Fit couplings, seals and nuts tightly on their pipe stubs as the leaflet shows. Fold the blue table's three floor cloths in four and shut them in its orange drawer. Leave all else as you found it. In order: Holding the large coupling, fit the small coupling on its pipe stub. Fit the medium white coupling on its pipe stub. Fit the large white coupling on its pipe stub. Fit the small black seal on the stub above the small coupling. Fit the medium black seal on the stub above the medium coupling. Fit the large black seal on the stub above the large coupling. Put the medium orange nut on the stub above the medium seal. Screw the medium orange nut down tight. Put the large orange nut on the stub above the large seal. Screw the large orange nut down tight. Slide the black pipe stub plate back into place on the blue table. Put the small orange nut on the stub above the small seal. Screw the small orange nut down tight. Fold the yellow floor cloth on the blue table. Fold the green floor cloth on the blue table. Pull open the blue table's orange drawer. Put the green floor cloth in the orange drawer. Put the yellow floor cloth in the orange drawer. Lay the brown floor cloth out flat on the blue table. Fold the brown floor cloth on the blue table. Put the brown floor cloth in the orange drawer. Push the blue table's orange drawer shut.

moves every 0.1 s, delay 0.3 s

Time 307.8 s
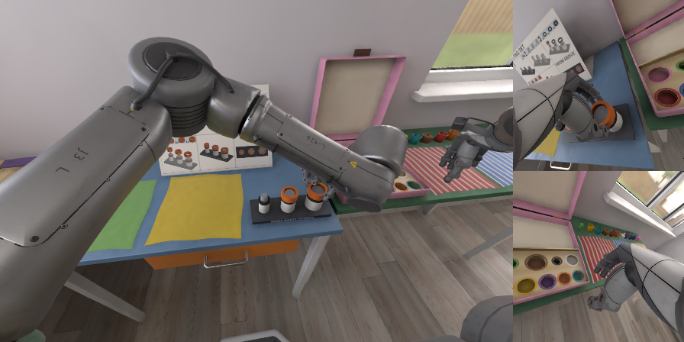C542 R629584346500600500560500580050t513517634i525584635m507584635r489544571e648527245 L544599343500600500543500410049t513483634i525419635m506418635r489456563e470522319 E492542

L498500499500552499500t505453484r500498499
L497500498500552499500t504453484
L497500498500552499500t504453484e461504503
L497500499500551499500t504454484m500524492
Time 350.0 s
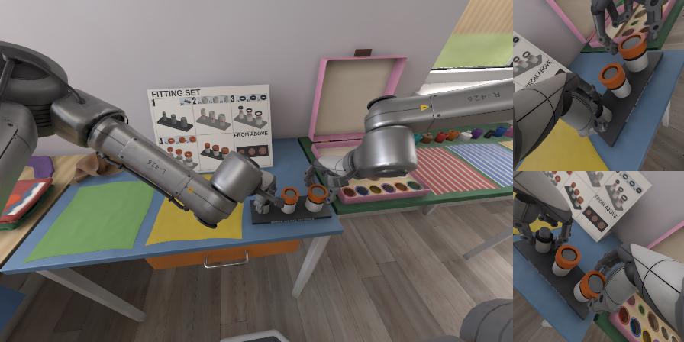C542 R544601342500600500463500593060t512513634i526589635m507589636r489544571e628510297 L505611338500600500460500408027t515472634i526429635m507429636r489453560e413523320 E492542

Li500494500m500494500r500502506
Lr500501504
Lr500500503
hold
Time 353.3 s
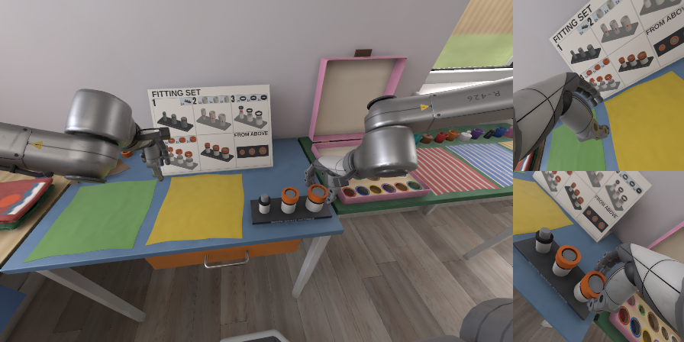C542 R545601342500600500463500593060t512513634i526589635m507589636r489544571e628509297 L431586351501600500527500404050t513482634i526417635m507416635r489456571e367507278 E492542

L447500519501483501500e495506496
L448501520501483501500e498505500
L449501521500483501500
L449501521500484501500
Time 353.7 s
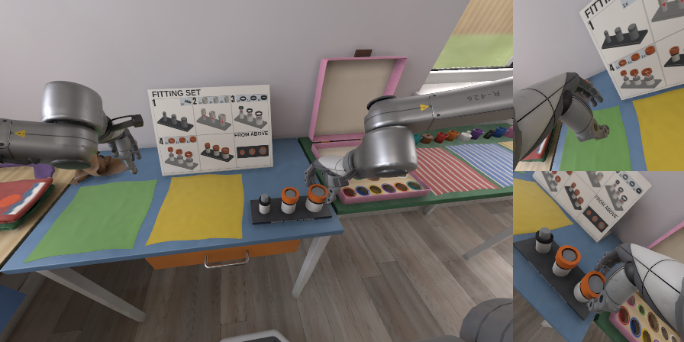C542 R545601342500600500463500593060t512513634i526589635m507589636r489544571e628509297 L408586358501600499548499412050t513482634i526417635m507416635r489456571e362508271 E492542

L450502522501484501500
L452503524501483501500
L459505527501484501500e511505523
L467507530501486501500
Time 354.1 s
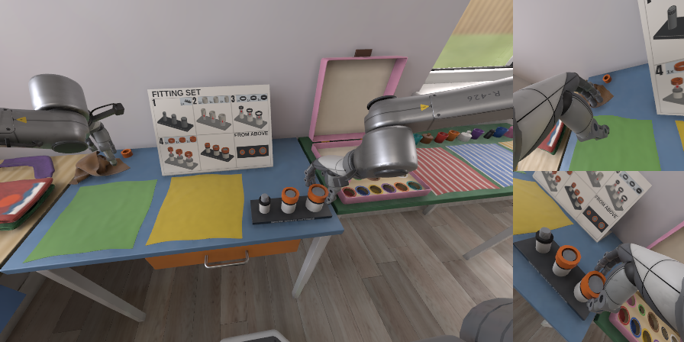C542 R545601342500600500463500593060t512513634i526589635m507589636r489544571e628509297 L386587367501600499567499426050t513482634i526417635m507416635r489456571e361510271 E492542

L477508532501490501500
L485510533501493501500
L491511535501494501500
L494513536501494501500
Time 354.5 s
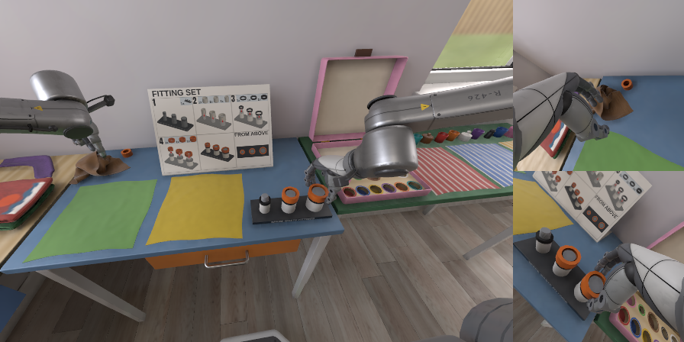C542 R545600342500600500463500593060t512513634i526589635m507589636r489544571e629509297 L369589378501600499582499442050t513482634i526417635m507416635r489456571e365513278 E492542

L496513538501494501500e529518540
L497513539501494501500
L498513539501494501500
L498513536501494501500
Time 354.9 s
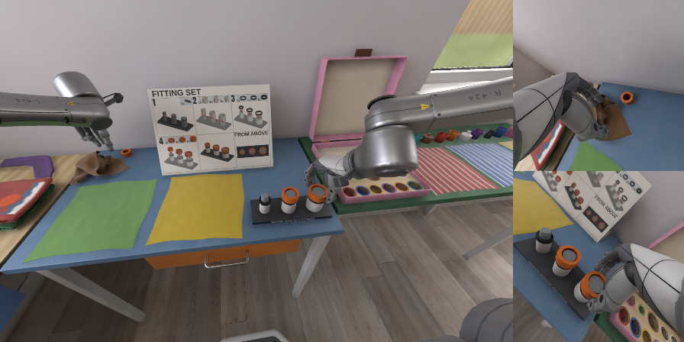C542 R545600342500600500463500593060t512513634i526589635m507589636r489544571e629509297 L365594393501600499587499450050t513482634i526417635m507416635r489456571e372519291 E492542

L500508523
hold
hold
L501499498
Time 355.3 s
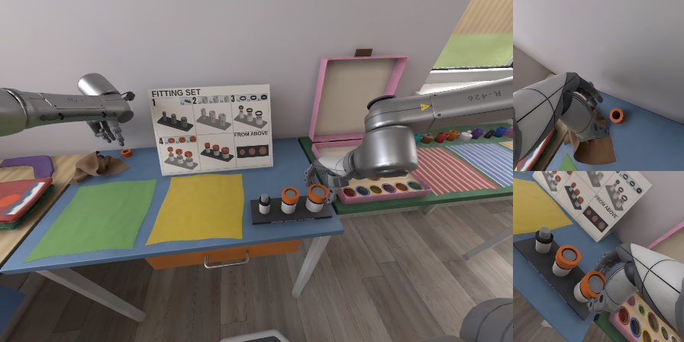C542 R545601342500600500463500593060t512513634i526589635m507589636r489544571e628509297 L363600408501600499591498458050t513482634i526417635m507416635r489456571e385529307 E492542

hold
hold
L501500500
R500500499 L502501499
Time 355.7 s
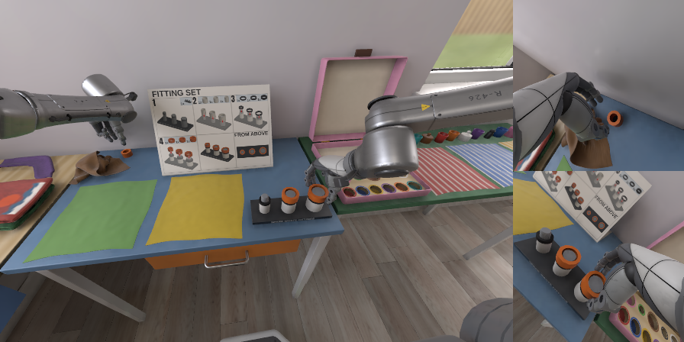C542 R545600342500600500463500593060t512513634i526589635m507589636r489544571e629509297 L363600409500600500591500458050t513482634i526417635m507416635r489456571e387531309 E492542

hold
R500500499
hold
hold
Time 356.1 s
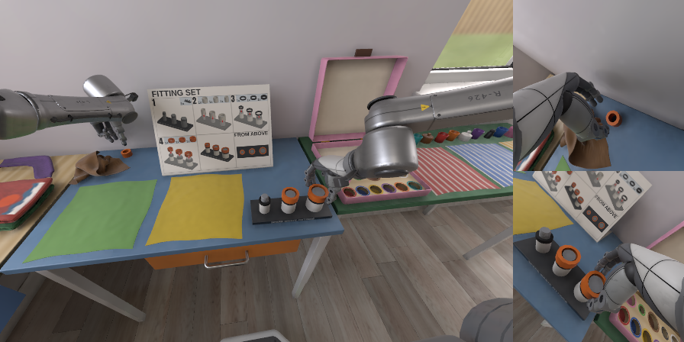C542 R545601342500600500463500593060t512513634i526589635m507589636r489544571e629509297 L364601409500600500591500458050t513482634i526417635m507416635r489456571e387531309 E492542

L499508501
L499517503
L499523504
L499521503
L499517501
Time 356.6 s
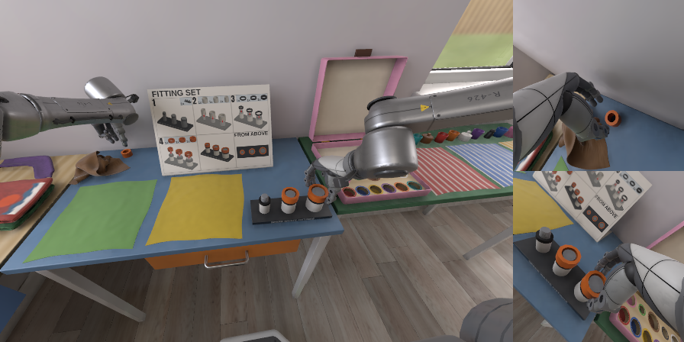C542 R545601342500600500463500593060t512513634i526589635m507589636r489544571e628509297 L363603410500600500591500458050t513482634i526417635m507416635r489456571e388532310 E492542

L500514500
L500513499e507510505
L500512498
L500507498
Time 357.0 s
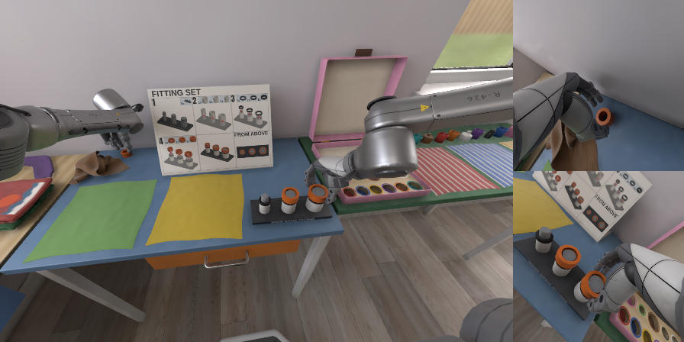C542 R545601342500600500463500593060t512513634i526589635m507589636r489544571e628509297 L363612411500600500591499458050t513482634i526417635m507416635r489456571e390539312 E492542

hold
hold
L501499499t500499501i500502500m500502500
Lt501495501i500505500m500505500
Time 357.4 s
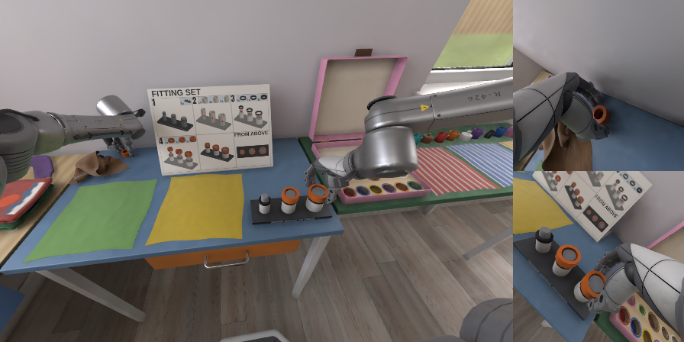C542 R545601342500600500463500593060t512513634i526589635m507589636r489544571e629509297 L363616411500600500591500458050t513482634i526417635m507416635r489456571e391541312 E492542

Lt501492500i500508500m500509500
Lt502490500i500510500m500510500
Lt502489500i500511500m500511500
Lt500502500i500510500m500500499
Lt501484495i499505498m499508496r500500499
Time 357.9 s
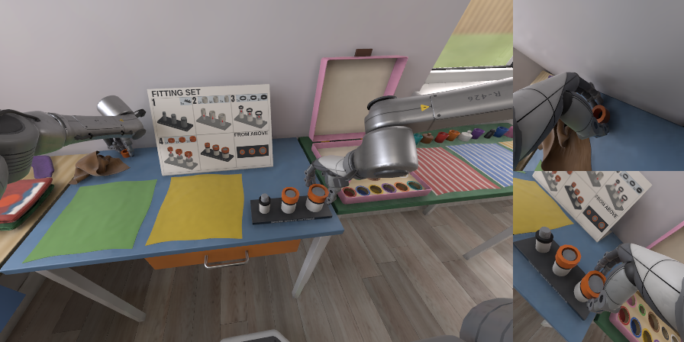C542 R545601342500600500463500593060t512513634i526589635m507589636r489544571e628509297 L363616412500600500591500458040t514478634i526422635m507422635r489456571e391542313 E492542

Lt504466488i498511495m499515493r500500497
Lt504465488
Lt503467489i498514496m499517494r500500497
Lt503468489r500500497
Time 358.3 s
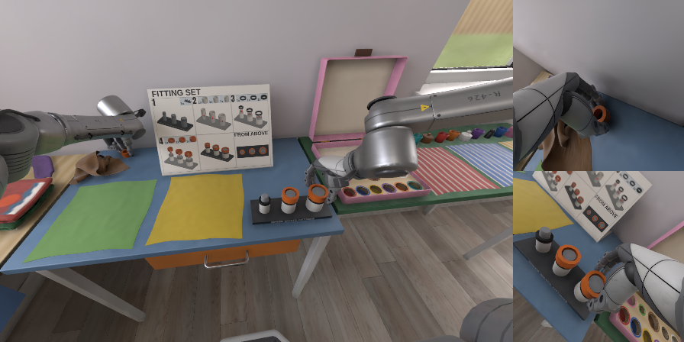C542 R545601342500600500463500593060t512513634i526589635m507589636r489544571e628509297 L363616412500600500591500458032t514476634i526430636m507427635r489456571e391542313 E492542

Lt503468490r500500497
Lt503468489r500499497
Lt503468489r500499497
Lt503468489m500518493r500499497
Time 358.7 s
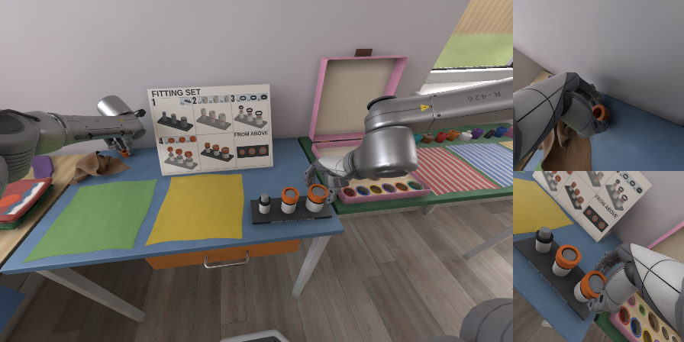C542 R545601342500600500463500593060t512513634i526589635m507589636r489544571e628509297 L363616412500600500591500458029t515473634i526429635m506426635r489456567e391542313 E492542

Lt503469489r500499497
Lt503469489
Lt503468489r500499499
Lt502468489r500499499
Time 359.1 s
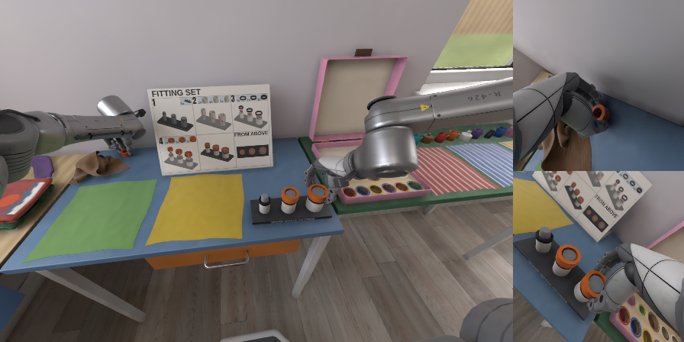C542 R545601342500600500463500593060t512513634i526589635m507589636r489544571e628509297 L363616412500600500591500458029t515473634i526429635m506426635r489455563e391542313 E492542

Lt502468489
Lt502468489i497514495
Lt502468489
Lt502468489
L499498498t502468489
L499497497t502468489
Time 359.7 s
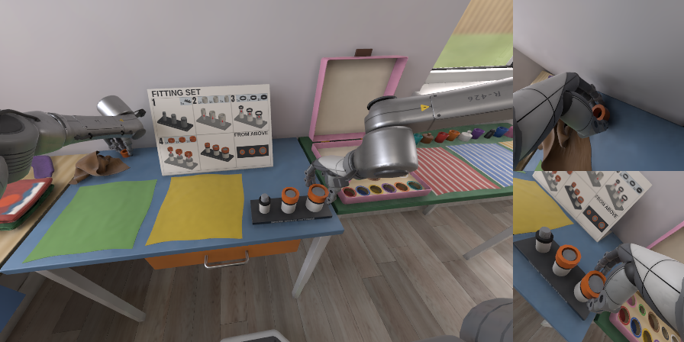C542 R545601342500600500463500593060t512513634i526589635m507589636r489544571e629509297 L363616412500600500591500458029t515473634i526429635m507426635r489454560e391542313 E492542

Lt502468489
Lt502468489
Lt502468489
Lt502468489
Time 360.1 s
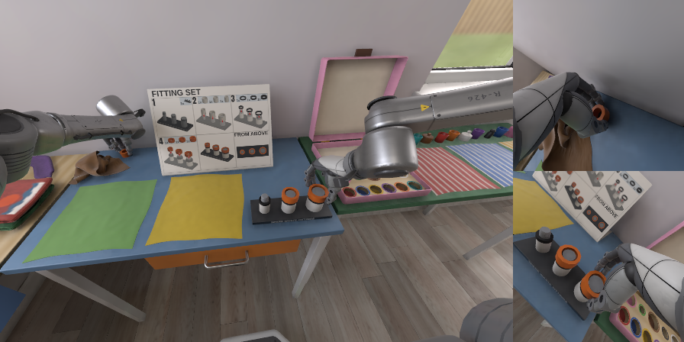C542 R545601342500600500463500593060t512513634i526589635m507589636r489544571e629509297 L363616411500600500591500458029t515473634i525429635m507426635r489454560e391541312 E492542

R500493499 L501494498t502468489
R500481499 L501485497t502468489
R503474499 L500478496t501468489
R507473498499501500500 L500475495t501468489
R519478498499505500500 L502476489500501500500t501468489
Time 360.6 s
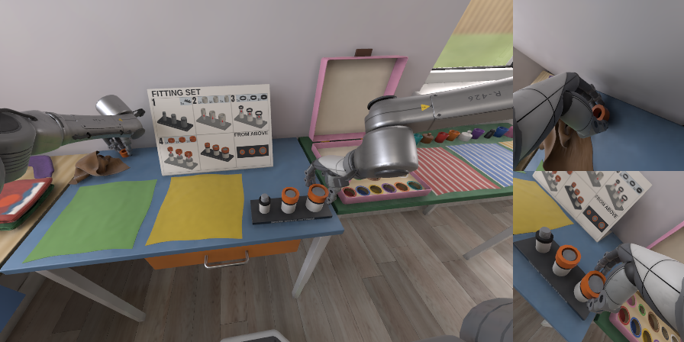C542 R545600342500600500463500593060t512513634i526589635m507589636r489544571e629509296 L363615411500600500591500458029t515473634i525429635m507426635r489454560e390541312 E492542

R534483498500510500500 L503476478500503500500t501468489
R546487497500513500500 L504475466500504500500t501466488i498515495m500519493e473467472
R551489496500513500500 L506475457500505500500t502462485i498518494m499521492e470466465
R552490497500514499500 L510478454499506499500t503458482i498520493m499523491e471471462
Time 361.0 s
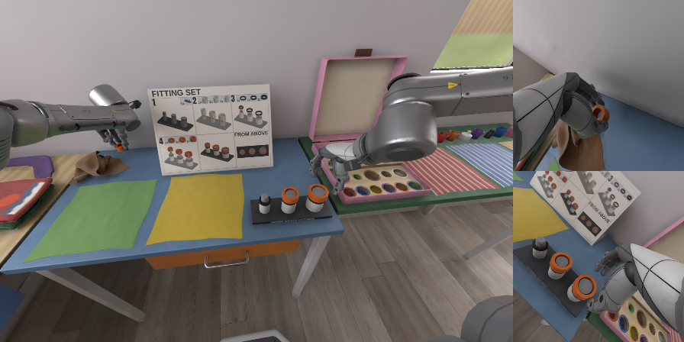C542 R548590342500600500465500594060t512513634i526589635m507589636r489544571e633508288 L363606409500600500590500457029t515473634i525429635m507426635r489454560e387534309 E492542

R552491498500514499500 L514481455499507499500t503457481m499524490e475477464
R552491499500514499500 L520484458499507499500t503457481e480481468
R552491498500514500500 L529487460499507499500t503457481e485484473
R541492498500511499500 L537490463499507499500t503457481
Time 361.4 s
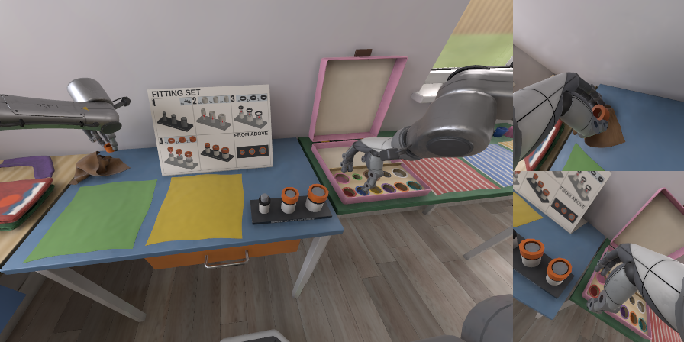C542 R568585341499600500484500599060t512513634i526589635m507589636r489544571e644515269 L366597394499600501587501451029t515473634i526430635m506426635r489454560e374520295 E492542

R521496498 L542493465498507499500t503457481
L544494467498507499500t503457481
L545495468499507499500t503457481
L547495470499507499500t503457481e503490497
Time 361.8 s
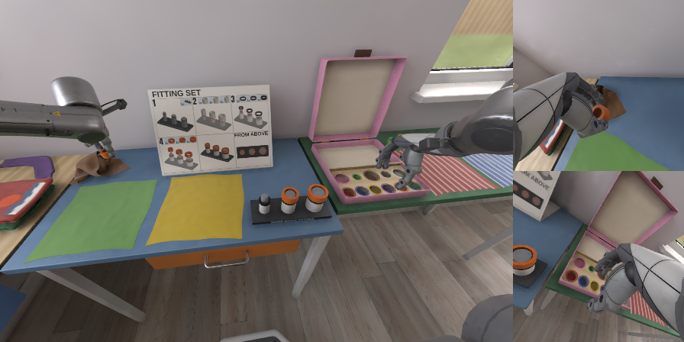C542 R589582341499600500502500600060t512513634i526589635m507589636r489544571e648524252 L377591378499600501582501442028t515472634i527430635m507426636r489454560e366513282 E492542

L549495471499507500500t503457481i496520493e507490503
L550497474498506500500t503457481e511490509
L551498478499504499500t503457480m499524489e515491515
L552499481499503499500t503457480e520491521
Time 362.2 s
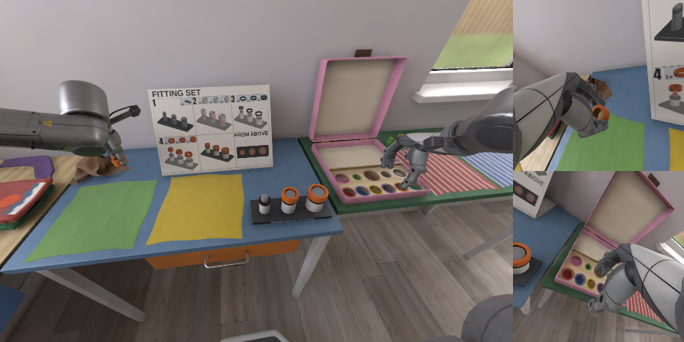C542 R590582341500600500503500600060t512513634i526589635m507589636r489544571e649524252 L396589365500600501575501434028t515472634i527430635m507426636r489454560e365510277 E492542

L554499483t503457481e525491526
R500499499 L555500485499502500500t503457481e529492529
L555500487499503500500t503457481e533492530
L554501487t503457481e536492530
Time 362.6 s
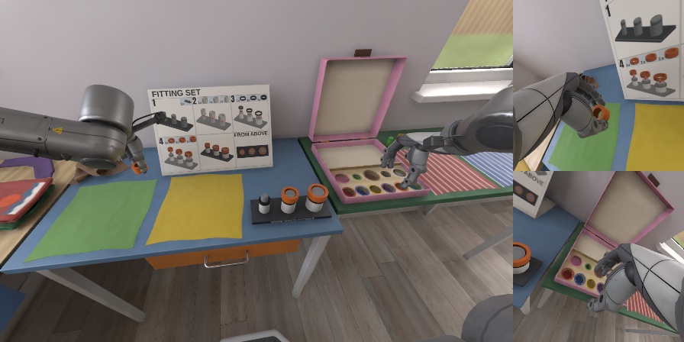C542 R590582341500600500503500600060t512513634i526589635m507589636r489544571e649524252 L417588355500600501571501430029t515472634i526429635m508426636r489454560e371505283 E492542

L554501487499502499500t503457481e539492529
L555500487499502499500t503457481
L554500487500503499500t503457481
L554500488500503500500t503457481
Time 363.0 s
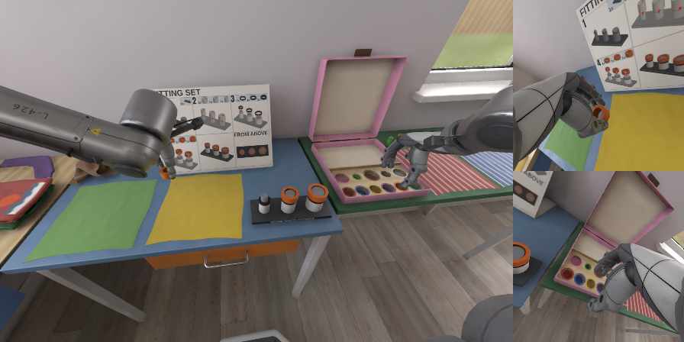C542 R590582341500600500503500600060t512513634i526589635m507589636r489544571e648524252 L440588350499600500569501427029t515472634i526430635m508426636r489454560e384502294 E492542

L554500488t503457481e549495522
L553501488499502499500t503457481e551495518
L551502488500502499500t503457481e549499516
L547503490500502500500t503457481e545502514
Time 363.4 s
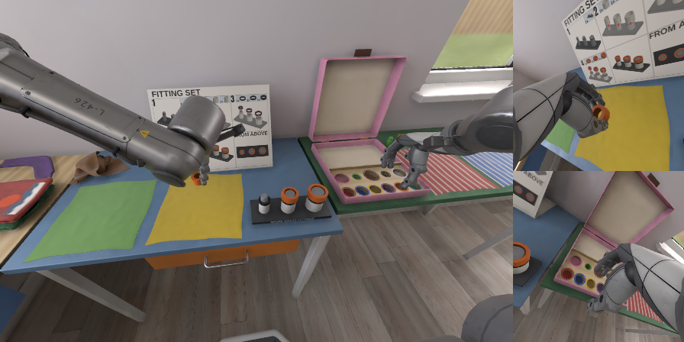C542 R590582341500600500503500600060t512513634i526589635m507589636r489544571e648524252 L463588345500600500566501425029t515472634i526430635m508426636r489454560e402500306 E492542

L539505492499502500500t503457481
L535505494499502500500t503457481
L533506495500502500500t503457481
L533507495500502500500t503457481
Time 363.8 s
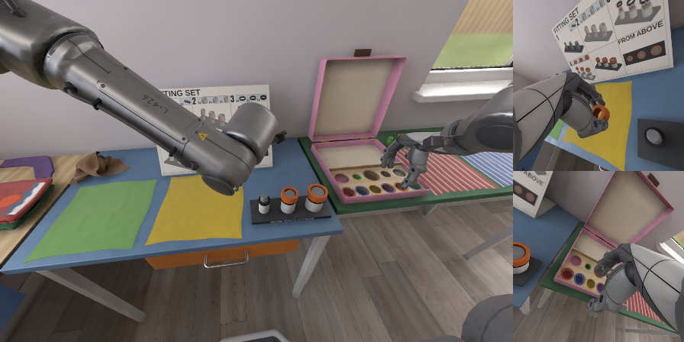C542 R590582341500600500503500600060t512513634i526589635m507589636r489544571e648524252 L484590341499600500565500424029t515472634i526430635m508426636r489454560e423498312 E492542

L533507495500502500500t503457481
L525505496t503457481
L512502497t503457481
Lt503460483i497519493m498523490
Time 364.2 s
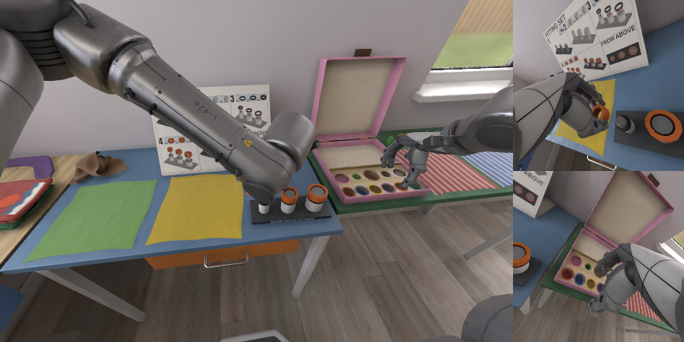C542 R590582341500600500503500600060t512513634i526589635m507589636r489544571e648524252 L499592339499600499562500422029t515472634i526430635m508426636r489454560e437501316 E492542

Lt501467488i497515495m498519492
Lt501469489i497514496m498518493
Lt501469489
Lt501469489
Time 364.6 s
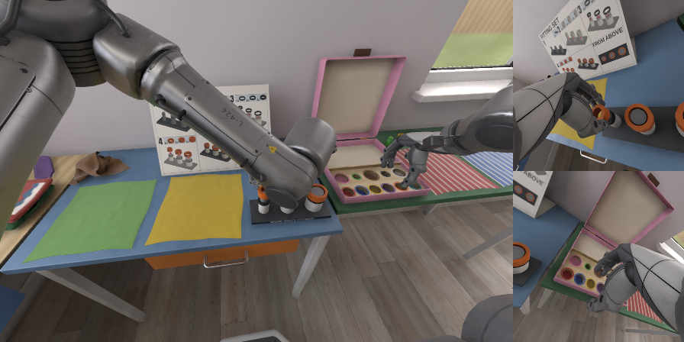C542 R590582341500600500503500600060t512513634i526589635m507589636r489544571e648524252 L506594338498600499562500421029t515472634i527430635m508426636r489454560e443503317 E492542

R499498499 L499499500t501469489
Lt501469489
Lt501469489
Lt501469489i497514495
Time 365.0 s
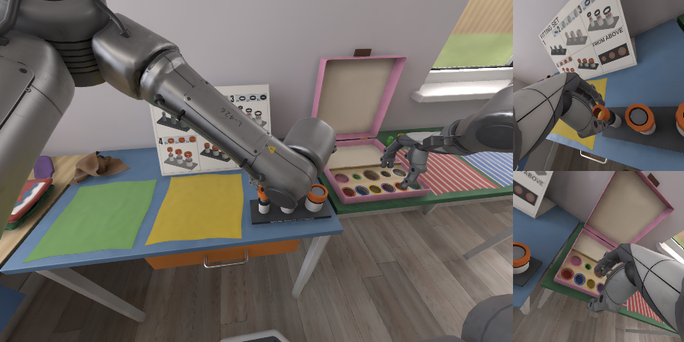C542 R590582341500600500503500600060t512513634i526589635m507589636r489544571e648524252 L506594338499600499562500421029t515473634i526429635m507426636r489454560e443503317 E492542

Lt501469489
Lt501469489
L499501499500500501500t501469489
L499502500t501469489
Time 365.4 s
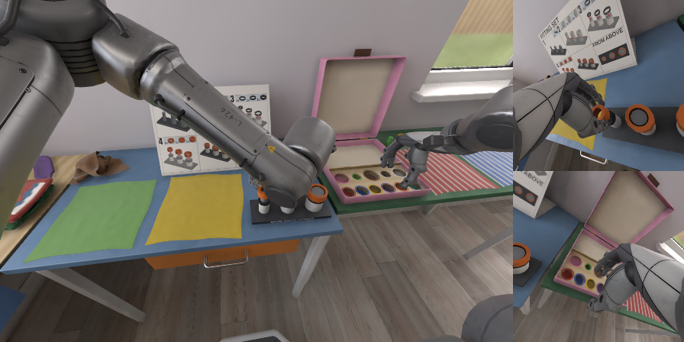C542 R590582341500600500503500600060t512513634i526589635m507589636r489544571e648524252 L506594338499600499562500421029t515473634i526429635m507426636r489454560e443503317 E492542

L499503501501500501500t501469489
L499503501t501469489
L499504499t500469489
L499504499t500469489
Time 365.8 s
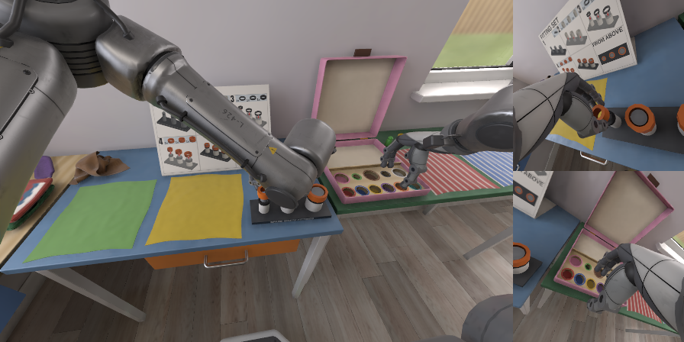C542 R590582341500600500503500600060t512513634i526589635m507589636r489544571e648524252 L506595338498600499562501421029t515473634i525429635m507426636r489454560e444503317 E492542

L499504499t500469489
L499504499t500469489
L499504498t500469489
Lt500469489
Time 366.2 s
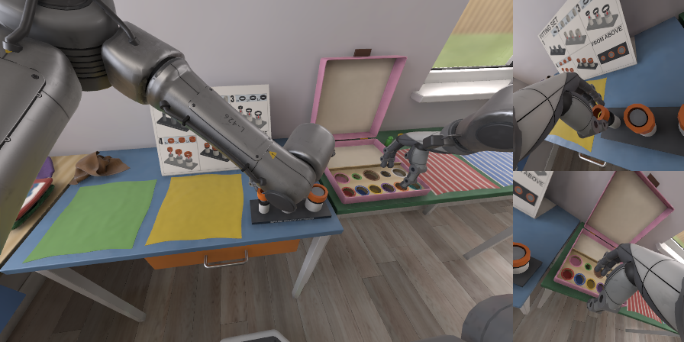C542 R590582341500600500503500600060t512513634i526589635m507589636r489544571e648524252 L506597339497600500562502421029t515473634i525429635m507426636r489454560e445504317 E492542

L499502499t500469489
L499502499t500469489
R499498498 Lt500467488i498515495m499519492
Lt501463485i498518494m499521491
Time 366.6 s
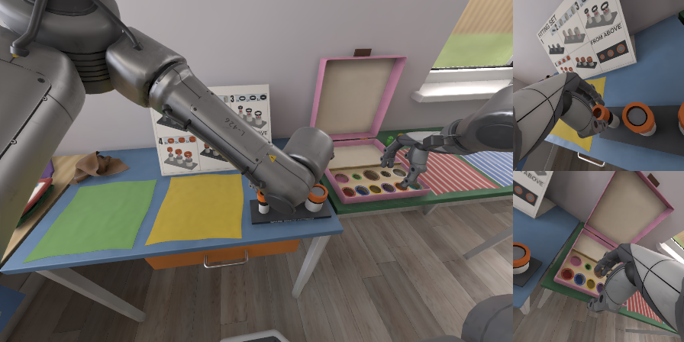C542 R590582341500600500503500600060t512513634i526589635m507589636r489544571e648524252 L506598339497600500562502421029t515473634i525429635m507426636r489454560e445505318 E492542

R499499499 Lt502459483i497520493m499523490
Lt502457481m499524489
L499501498500501500500t502457481
L499501498500508500500t502457481e497498499
L499501498500516500500t502458481i498521492
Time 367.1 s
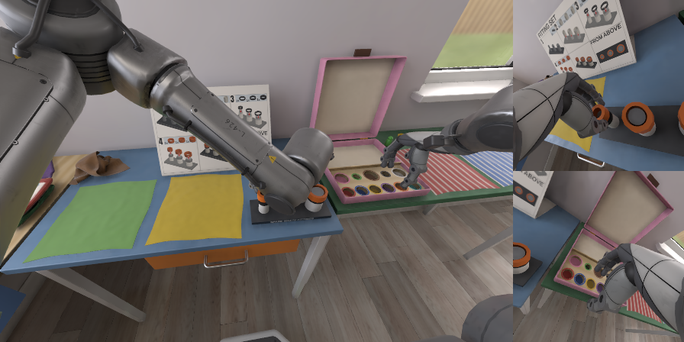C542 R589581341500600500503500600060t512513634i526589635m507589636r489544571e648524252 L506599339497600500562502421029t515472634i526429635m506426635r489454560e445506318 E492542

L498501498500519500500t502458481m501524489
L498501498500520500500t501458481
L498501498500520500500t501458481i497520493
L498500498500520500500t501457481
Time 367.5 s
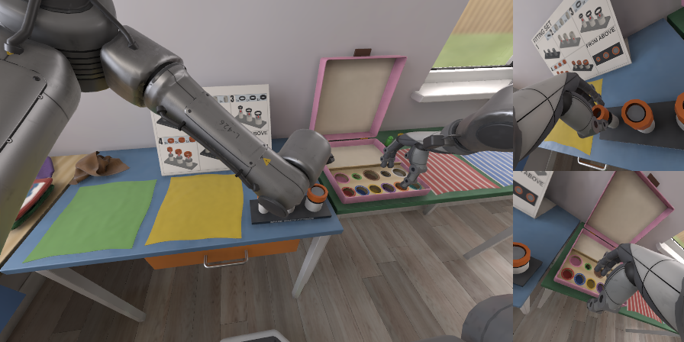C542 R589581341500600500503500600060t512513634i526589635m507589636r489544571e648524252 L506598339497600500552502415028t515472634i525429635m504426635r489454560e443505318 E492542

L498501498500521500500t501457481
L498501498500521500500t501458481
L498501498500520499500t501457481e479503499
L498501498500520499500t501458481
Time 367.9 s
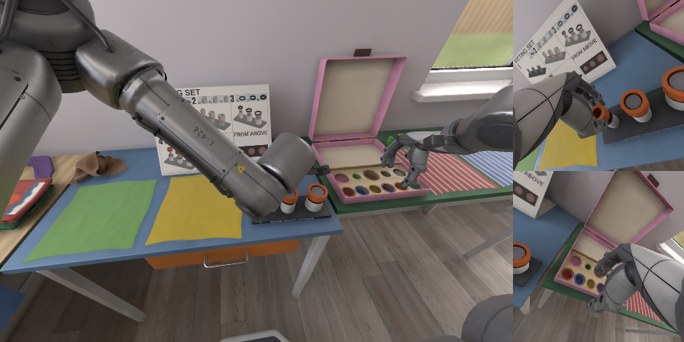C542 R590581341500600500503500600060t512513634i526589635m507589636r489544571e648524252 L506598338497600501526502404028t515472634i526430635m506426635r489454560e436505318 E492542

L497500499500520500500t501458481
L497501499500521500500t501458481
L497501499500520500500t501457481
L497500499500520500500t501457481
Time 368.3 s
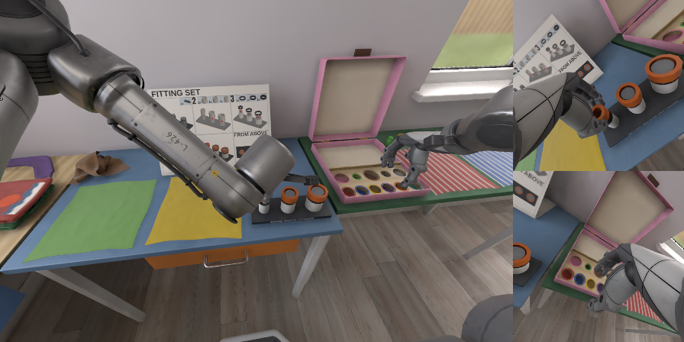C542 R590581341500600500503500600060t512513634i526589635m507589636r489544571e648524252 L506598338497600502497502400028t515472634i526430635m506426635r489454560e427506317 E492542

L497501499500520500500t500458481e479504497
L497501499500520499500t500458481
L497500499500520499500t500458481
L497501500500521500500t500458481
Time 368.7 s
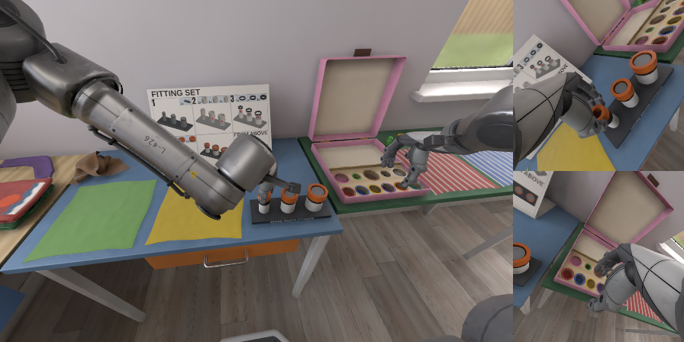C542 R590581341500600500503500600060t512513634i526589635m507589636r489544571e648524252 L506598338497600503469502405028t515472634i526430635m506426635r489454560e418508316 E492542

L497501500500521500500t500458481
L497500500499520500500t500458481
L497501500499520499500t500458481e490496494
L497501500500520499500t500458481
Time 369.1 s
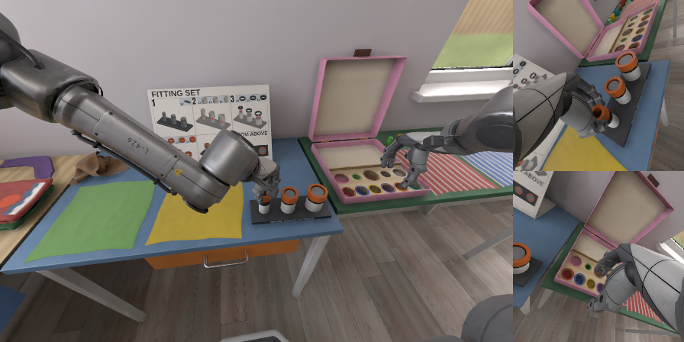C542 R590582341500600500503500600060t512513634i526589635m507589636r489544571e648524252 L506599338499600503443502418028t515472634i526430635m506426635r489454560e411510315 E492542

L496500500500520500500t500458481
L497501501500520500500t500458481
L497501501500520500500t500458482i496521492
L497500501500520500500t500458481
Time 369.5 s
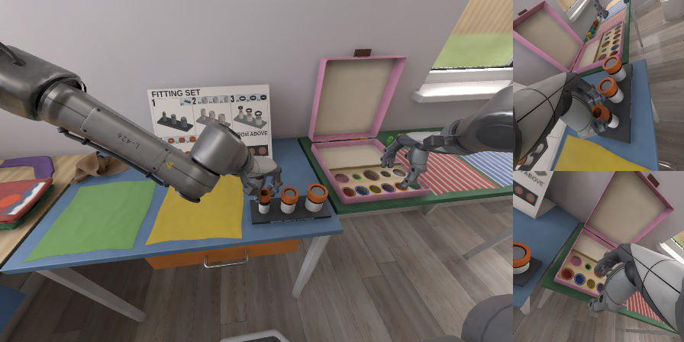C542 R590581341500600500503500600060t512513634i526589635m507589636r489544571e648524252 L505599337500600503421502438028t515472633i526430635m506426635r489454560e406508312 E492542

L497501501500520500500t500458482
L497501501500520500500t499458481
L497501502500520500500t499458481
L497501502500520500500t499458482
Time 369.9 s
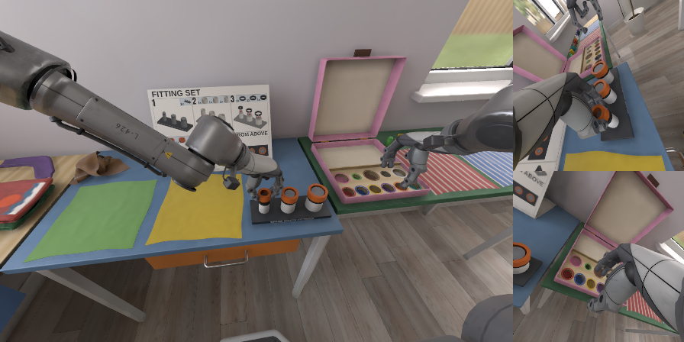C542 R590581341500600500503500600060t512513634i526589635m507589636r489544571e648524252 L505599337501600503407502463028t515472633i526429635m506426635r489454560e408502310 E492542

L497500502501520500500t499458481
L497500502501520501500t499458481
L497501502500520501500t499458481
L498501502500520501500t499458482
